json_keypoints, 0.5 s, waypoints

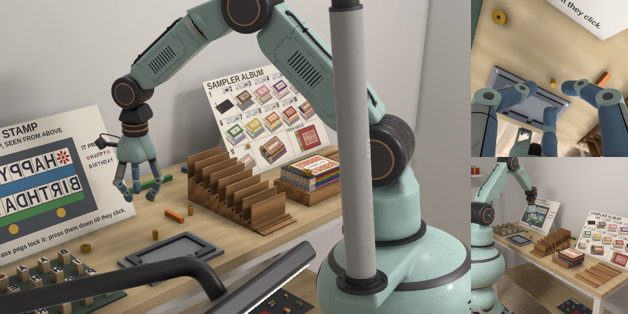R 518 104 123, 0 0 -100, -20 -98 0, 36, tips 0 -26 146, 22 13 146, -22 13 146. Base. Camera -511 1205 821, 52 -76 -38, -82 -57 1
{"arm": {"points": [517.9, 104.1, 243.1, 523.5, 131.3, 123.1, 512.2, 76.8, 123.1], "thumb": [0.0, -26.0, 146.5], "index": [22.4, 12.9, 146.1], "middle": [-21.9, 13.2, 146.2]}, "base": [0.0, 0.0, 0.000]}

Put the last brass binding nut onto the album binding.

{"arm": {"points": [579.1, 216.9, 186.4, 568.4, 243.8, 66.6, 590.0, 192.2, 66.2], "thumb": [0.0, -26.5, 146.1], "index": [22.8, 12.5, 146.0], "middle": [-21.7, 13.7, 146.1]}}
